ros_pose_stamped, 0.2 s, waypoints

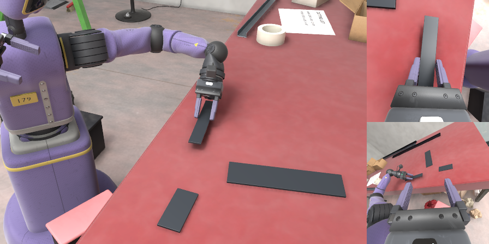R 359 4 912, 49 82 -29, 77 -56 -31, 68. L 313 413 654, 55 -44 -71, -63 -78 0, 32. Camera 1072 20 1240, -75 32 -58, 40 92 0
right_pose: {position: {x: 0.3589, y: 0.0041, z: 0.9125}, orientation: {x: -0.755, y: -0.278, z: -0.460, w: 0.376}}
right_gripper: {position: 0.0680}
left_pose: {position: {x: 0.3127, y: 0.4125, z: 0.6544}, orientation: {x: 0.872, y: -0.308, z: 0.358, w: 0.127}}
left_gripper: {position: 0.0321}

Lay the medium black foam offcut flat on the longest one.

right_pose: {position: {x: 0.3590, y: 0.0038, z: 0.9121}, orientation: {x: -0.754, y: -0.278, z: -0.461, w: 0.377}}
left_pose: {position: {x: 0.3132, y: 0.4124, z: 0.6613}, orientation: {x: 0.874, y: -0.305, z: 0.358, w: 0.125}}
left_gripper: {position: 0.0280}
